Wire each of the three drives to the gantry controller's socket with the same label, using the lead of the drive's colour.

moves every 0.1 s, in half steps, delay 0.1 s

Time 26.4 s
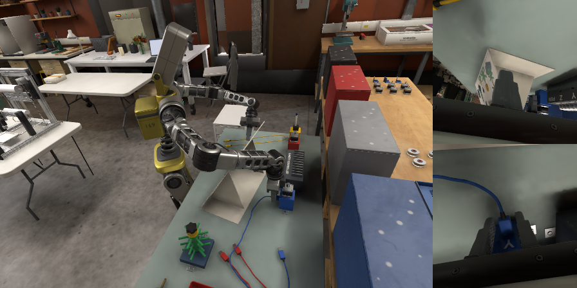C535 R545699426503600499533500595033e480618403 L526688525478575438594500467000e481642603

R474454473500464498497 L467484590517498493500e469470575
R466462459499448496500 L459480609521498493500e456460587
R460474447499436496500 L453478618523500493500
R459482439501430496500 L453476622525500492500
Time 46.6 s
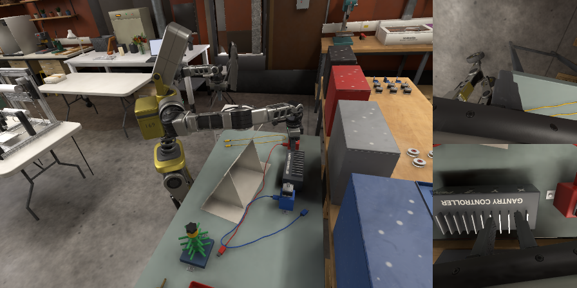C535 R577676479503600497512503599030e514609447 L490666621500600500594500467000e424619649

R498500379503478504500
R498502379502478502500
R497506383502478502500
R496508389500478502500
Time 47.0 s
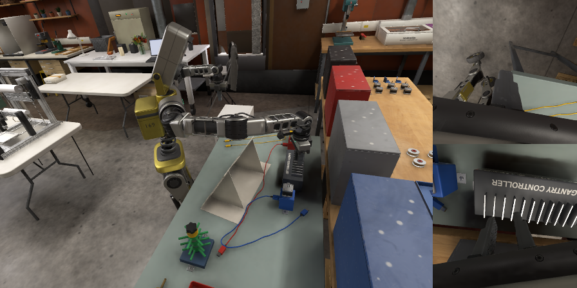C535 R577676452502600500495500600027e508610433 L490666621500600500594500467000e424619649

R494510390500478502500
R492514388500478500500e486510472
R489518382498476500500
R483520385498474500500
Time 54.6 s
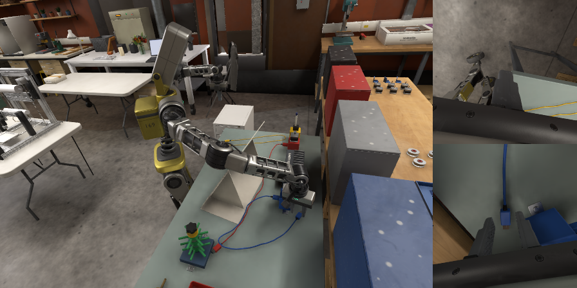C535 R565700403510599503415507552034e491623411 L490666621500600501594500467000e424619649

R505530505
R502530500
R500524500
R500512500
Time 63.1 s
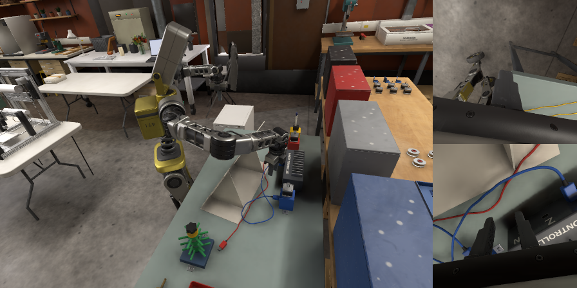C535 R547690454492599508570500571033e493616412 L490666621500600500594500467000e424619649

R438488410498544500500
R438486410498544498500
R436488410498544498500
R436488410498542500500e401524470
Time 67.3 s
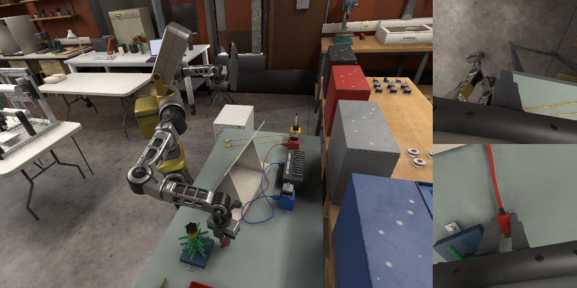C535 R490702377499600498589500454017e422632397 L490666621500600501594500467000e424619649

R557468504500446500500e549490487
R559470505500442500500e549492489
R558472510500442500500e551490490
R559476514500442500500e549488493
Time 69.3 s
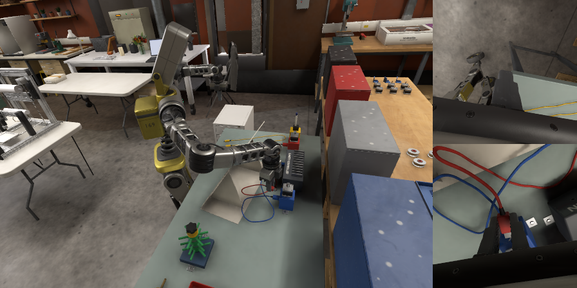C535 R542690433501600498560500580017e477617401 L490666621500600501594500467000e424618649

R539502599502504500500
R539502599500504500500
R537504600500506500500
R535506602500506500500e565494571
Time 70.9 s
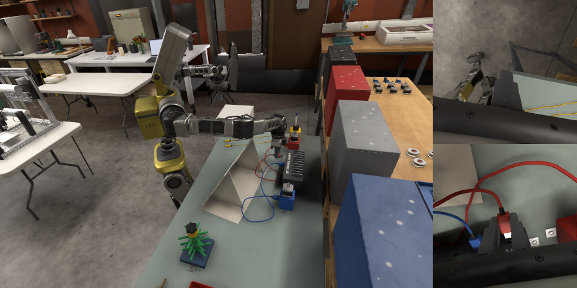C535 R563699497502600500536500593017e515620448 L490666621500600501594500467000e424618649

hold
hold
R503502493500500502500
R506504487
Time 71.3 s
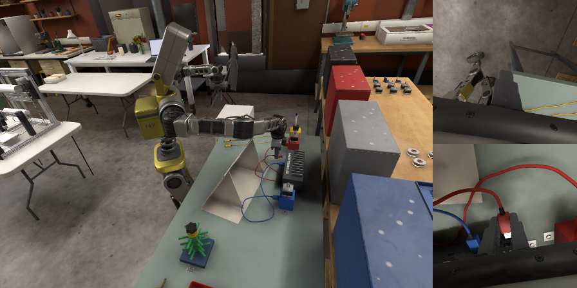C535 R562700497502600499532500595017e515621448 L490666621500600501594500467000e424618649

R508504487500500502500
R512500488
R513500492
R514500496
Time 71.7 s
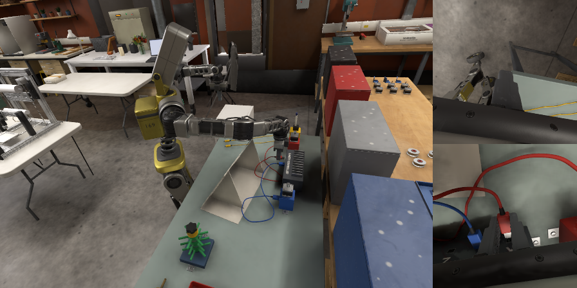C535 R565700494500600500532500595017e515622448 L490666621500600501594500467000e424618649

R512500498
R510498497e503496508
R510500497e503494510
R514498496e503498510
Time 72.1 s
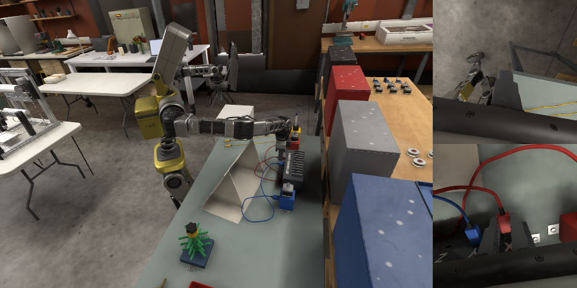C535 R567701494500600500532500595017e515622449 L490666621500600501594500467000e424618649

R519500493497500496500
R523500491497500494500
R523498491499500494500
R527498490499500492500
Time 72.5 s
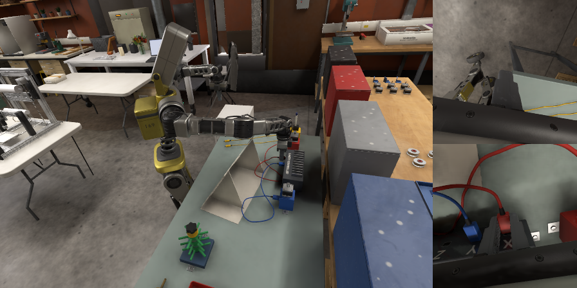C535 R568701493500600499532501595017e515622451 L489666621500600501594500467000e424618649

R529500490
R531500489499502490500
hold
hold
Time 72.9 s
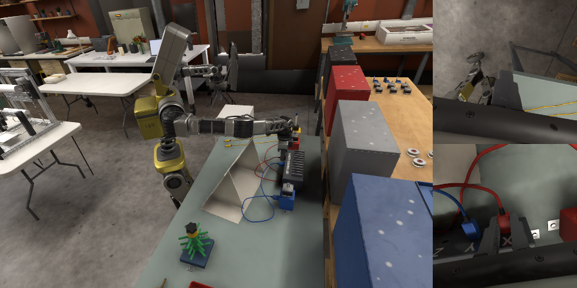C535 R569701493501600498532501595017e516622452 L489666621500600501594500467000e424618649

R515498494499500496500
R510498497502500498500
R502498498502500500500
R498498500
R496498501500500500500
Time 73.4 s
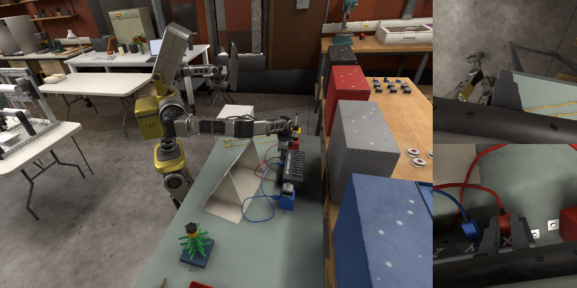C535 R569701493501600499532501595017e515622451 L490666621500600501594500467000e424618649

hold
hold
R496498501500500502516
hold
R498498500500500500500
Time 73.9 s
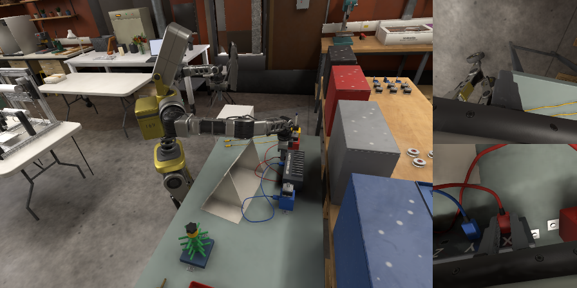C535 R569701493500600499532501595025e515622451 L490666621500600501594500467000e424618649

R500500500
hold
hold
R496490501
R492476503
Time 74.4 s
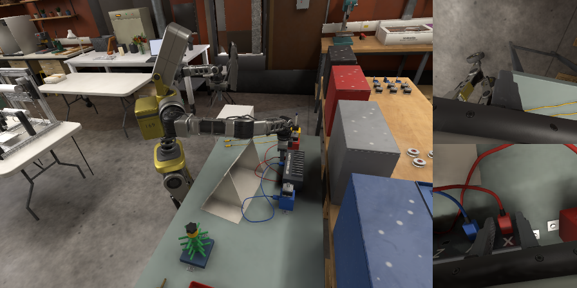C535 R569700493500600499532501595033e515622451 L490666621500600501594500467000e424618649

R486458516
R479448535500500500497
R471446561
R465452576
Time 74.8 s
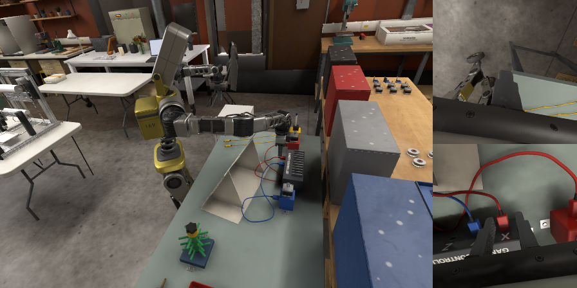C535 R566692497501600499532500595030e515617449 L490666621500600501594500467000e424618649

R475470552e505494521
R492490517e502524502
R498502500e499542492 Le500498500
Re497544490
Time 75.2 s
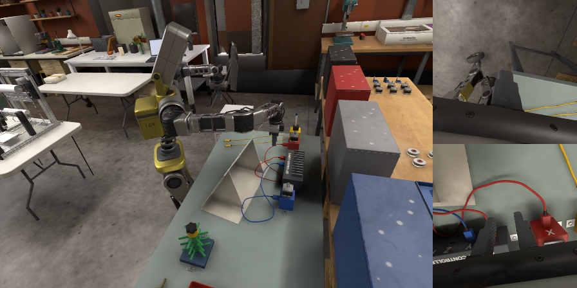C535 R561685508501600499532501595030e516617453 L490666621500600501594500467000e424618649

Re497546496
Re495542497
Re496544503
Re494544503
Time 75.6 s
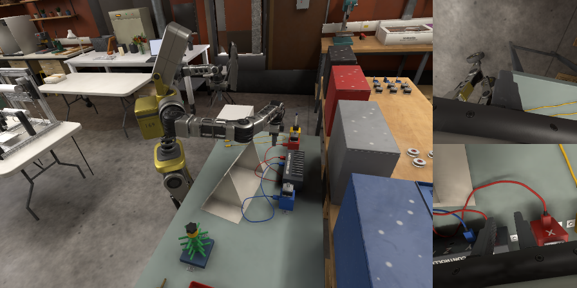C535 R561685508500600499532500595030e515626452 L490666621500600501594500467000e424618649

Re495540507
Re493542509
R487506524e498538525
R506504497500500500500 L506500497
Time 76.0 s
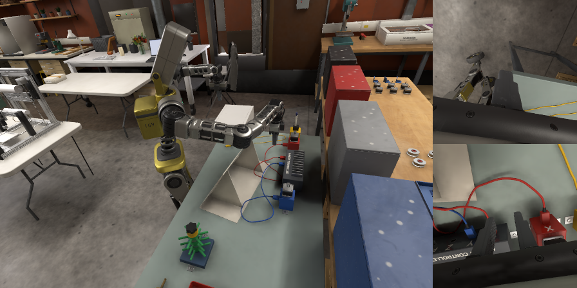C535 R561684507502600499532500595030e514633452 L489666621501600500594500467000e424618649

hold
hold
hold
hold
R506504497500500500500
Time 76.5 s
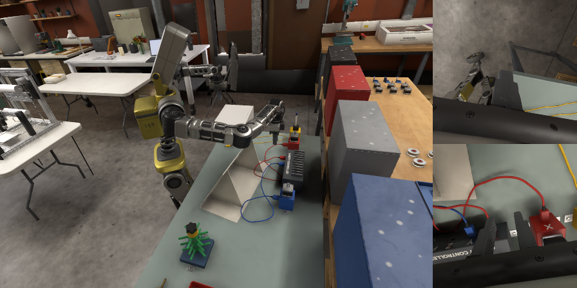C535 R562683507503600499533500595030e514633452 L489666621501600500594500467000e424618649

Re502488498
hold
hold
hold
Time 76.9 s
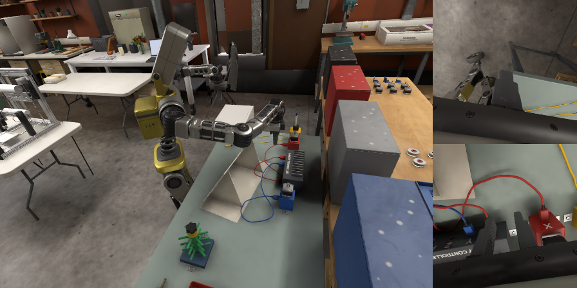C535 R563683507503600499533500595030e515631452 L490666621500600500594500467000e424618649

hold
hold
hold
R502502498e502492502
Re504476499
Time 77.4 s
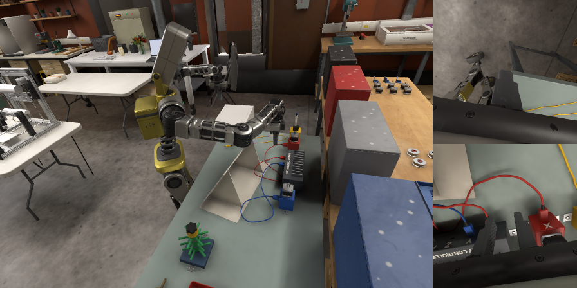C535 R562683507503600499532500595030e515631452 L490666621500600500594500467000e424618649

Re503462495
Re504458497
Re502462500
Re502460502
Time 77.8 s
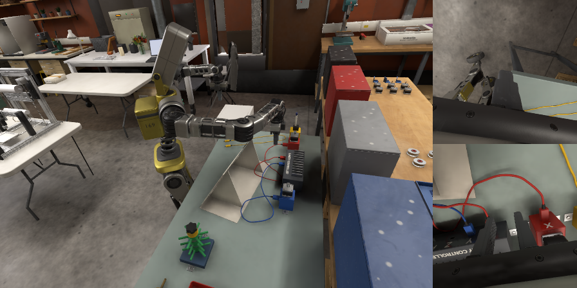C535 R563683507503600499533500595030e515624452 L490665621500600501594500467000e424618649

Re501458504 Le500502498
Re501460508
Re499466506
hold
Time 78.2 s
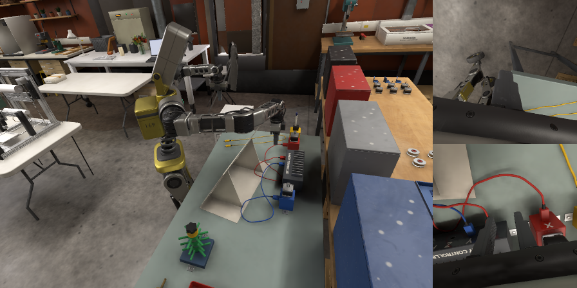C535 R563683507503600499533500595030e516615453 L490665621500600501594500467000e424618649

hold
R500498498 L498500500500500500510
R497490492 L488506502500502500506
R495478482 L474512504500506500510
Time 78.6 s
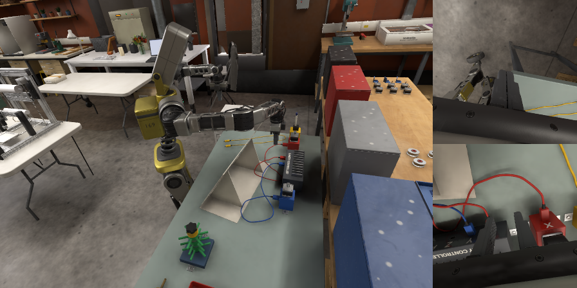C535 R563682507503600499533500595030e516613453 L489666621500600501594500467009e424618649

R491456465e486470462 L453522507500510500500
R485436450e480464446 L431532510500514500510
R481424438500500502500e473460439 L411542513500518500500
R480418432 L399546515500520500510
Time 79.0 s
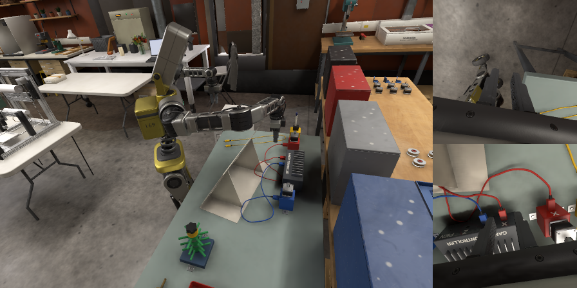C535 R560671498503600500532499595030e513608445 L477671623500600501591500458020e413619650

R479412428 L395548515498522502500
R479408426500500502500 L395548517498522502500
R479408424 L395548515500522500500
R479410426 L397546515500522500500e391480443
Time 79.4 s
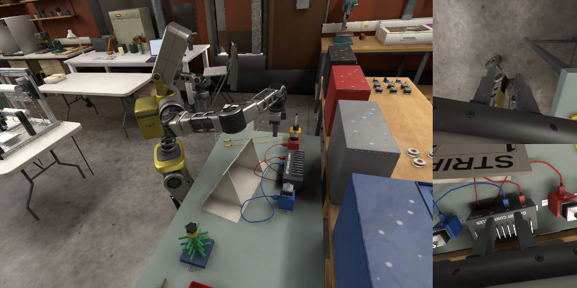C535 R556652482502600500532499595030e505600431 L454682626500600500583500444030e388617644

R480418434501500504500 L407542514500520500500e413480442
R482430444 L421536512500516500500e429480446
R488452459 L444524506500512502500e454482462
R494470475 L466514503e474490477
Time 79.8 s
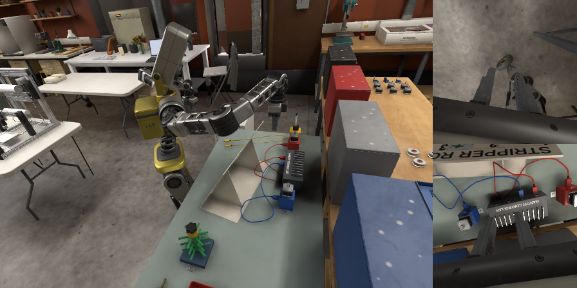C535 R551635468501600501532499595030e498596423 L435691629500600500574500433030e368613632

R499488490 L486508502500502500500
R500498498
hold
L500500500
hold
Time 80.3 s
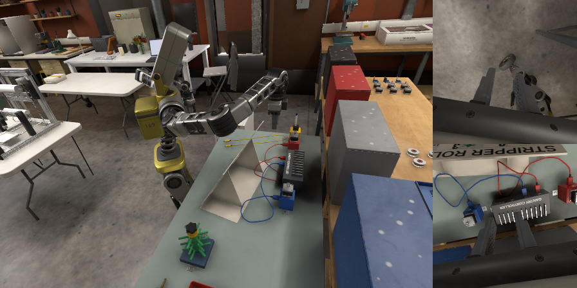C535 R551632466500600500532499595030e497595421 L432692629500600500573500432030e365612628

B494500500
B483500499
B470500499
B459500498
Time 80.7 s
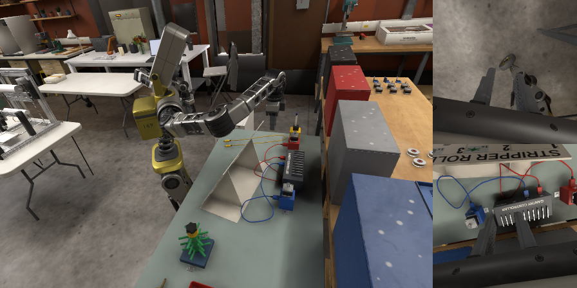C535 R547633465500600500533500595030e494595421 L428692628500600500573500432030e362611628

B450500498
B443500497
B439500497
B437500497
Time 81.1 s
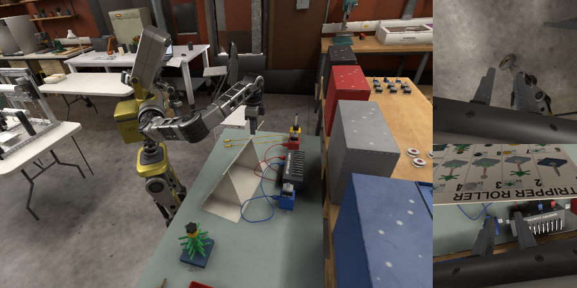C535 R524632458500600500533500594030e473595415 L407692622500600500573500431030e342611623

B437501497
B439501497
B444500497
B452500498
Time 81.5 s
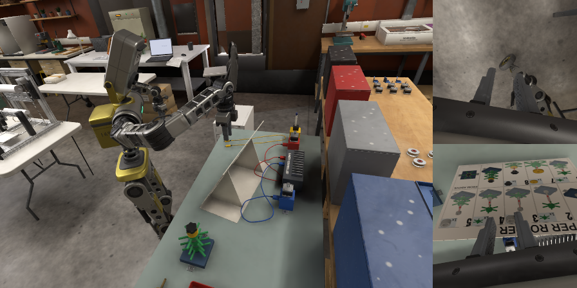C535 R496632451500600500534500594030e445595408 L380692616500600500572500431030e316611617

B461500498
B471500499
B483500499
B495500498
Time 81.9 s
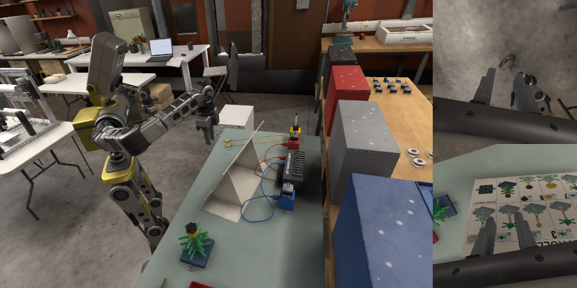C535 R480632447501600500535499594030e426595404 L365692612501600500572500430030e299611614

B501500492
B501500481
B500500469
L500498500 B500500457
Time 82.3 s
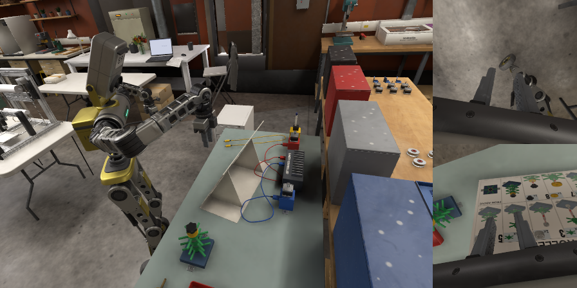C535 R478632442500600500538500592030e422595402 L370692612500600500569500427030e301611615

R500500498 B500500447
B500500439
L500500498 B500500433
R498500498 L500500498500502500500 B501500428
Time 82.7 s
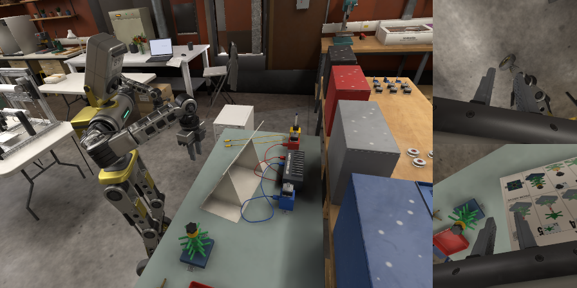C535 R466632420500600500553500585030e406595391 L388692607500600500556500417030e319612621

R500500498 B501500424
B501500423
B501500425
B501500428
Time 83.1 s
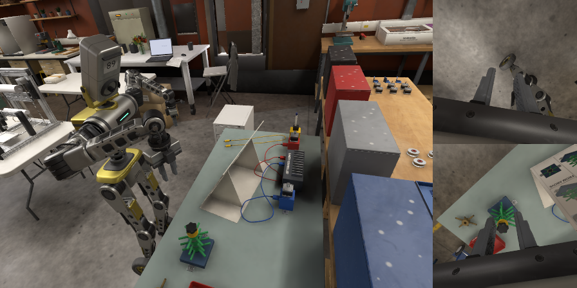C535 R444632395500600500571499570030e379596381 L412692594500600500534500406030e348612625

B501500433
B501500440
B500499448
R500500502 B500499458
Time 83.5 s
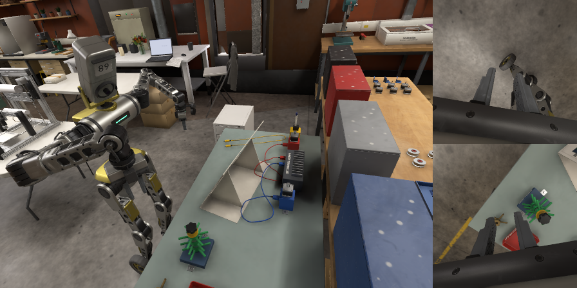C535 R422632378501600500584499554030e354596377 L429692580500600500515500401030e374612622

L498500502 B500500469
R502500502 B500501481
B501500492
R502500502 L500500502500498500500 B507500499
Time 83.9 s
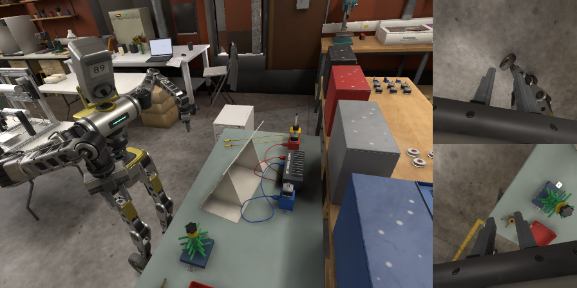C535 R411632373501600500588499547030e341596377 L435692573500600500506500400030e385611619

L500500500 B517500501
B529500500
B541500500
L502500498 B550500500
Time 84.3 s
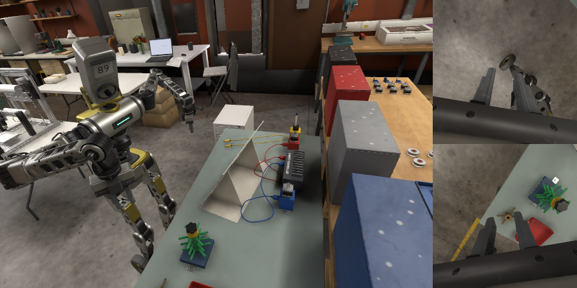C535 R419632369501600500588499547030e347595374 L443692569500600500507500400030e391611615

B557500500
B561500499
B563500500
B563500500
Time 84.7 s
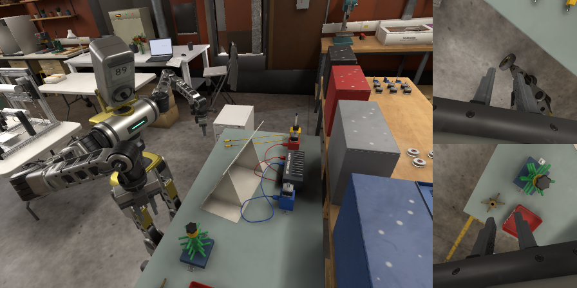C535 R442632356500600500588500547030e369595362 L465692556500600500507500400030e412611603

B560500500
B555500500
B548500500
B538500500
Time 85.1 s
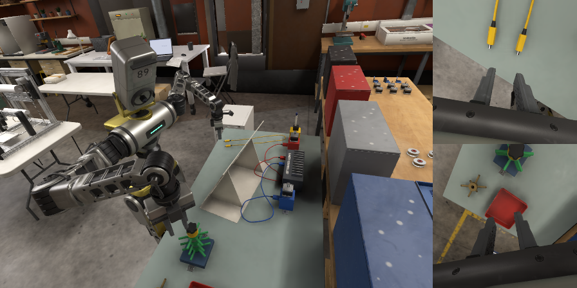C535 R464632343500600500588500547030e392595349 L488692544500600500507500400030e436611591

B527500500
B515500500
hold
hold
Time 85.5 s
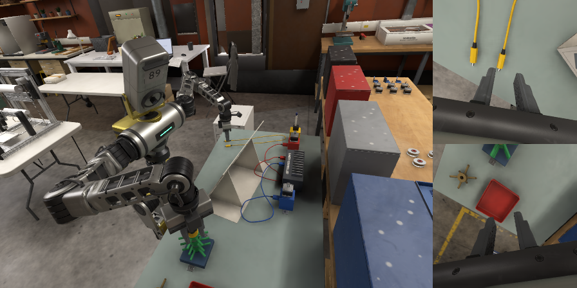C535 R474632338500600500588500547030e403595343 L497692538500600500507500400030e447611584

B500500500
Le494514501
Le486536502
Le482542503
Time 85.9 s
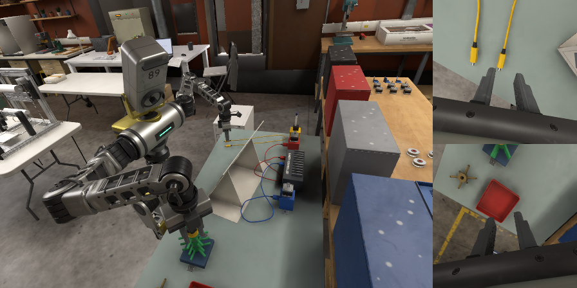C535 R473632338500600500588500547030e403595343 L497692539500600500507500400030e447613584

Re498500500 Le484544500
Le484546498
Le485550496
Le485552494
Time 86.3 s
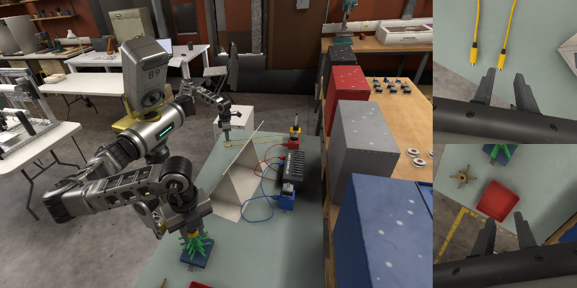C535 R473632338500600500588500547030e403595343 L497692539500600500507500400030e443622584

Le487552492
Le488550490
hold
hold
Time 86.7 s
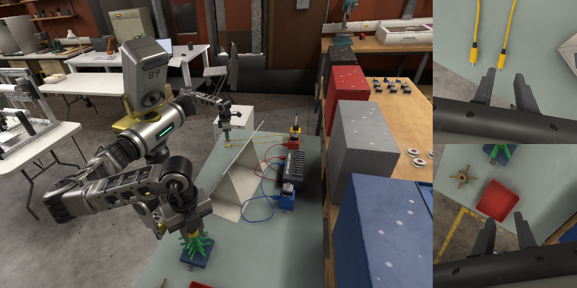C535 R473632338500600500588500547030e403595343 L497692538500600500507500400030e440634583

hold
L500510502
L503522506e502504498
L505540507e502504500
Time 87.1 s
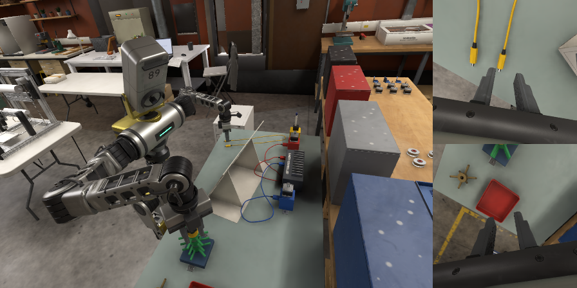C535 R473632338500600500588500547030e403595343 L497693539500600500507500400030e440634582

L505552509e506502499
L505548507e508500501
L503538504e510494503
L500530502e513486504
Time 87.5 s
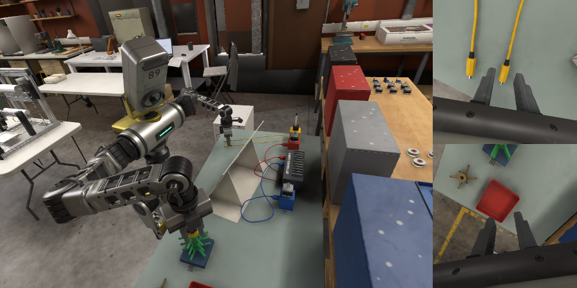C535 R473632338500600500588500547030e403595343 L498704541500600500507500400030e441635582

L500524500e515486504
L500512500e508494501
Le502498500
L500500500
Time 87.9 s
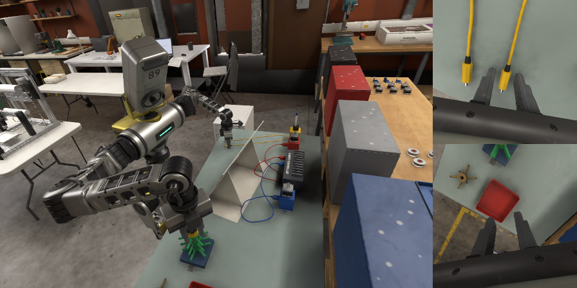C535 R473632338500600500588500547030e403595343 L498708541500600500507500400030e444633583

L500500500500500500470
hold
hold
hold
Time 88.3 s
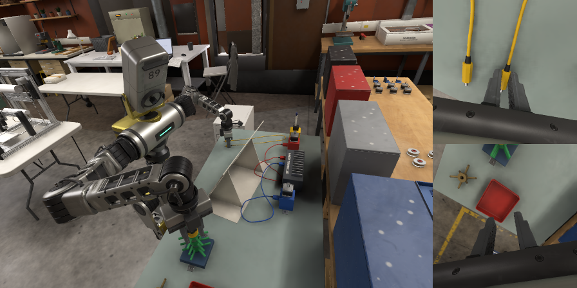C535 R473632338500600500588500547030e403595343 L498708541500600500507500400012e444633583

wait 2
L500486500
L504468497500496500500
L524448486500484500500e520502501
L551436474500470500500e555508500
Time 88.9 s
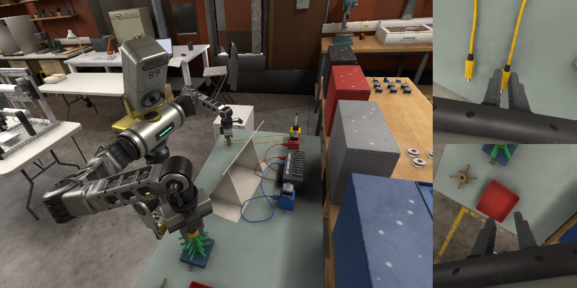C535 R473632338500600500588500547030e403595343 L499703540500600500510500401012e443632583

L575440463500456502500e593502499
L592456454500446502500e622486490
L600472449500444500500e630468479
L602484449500442500500e625450470
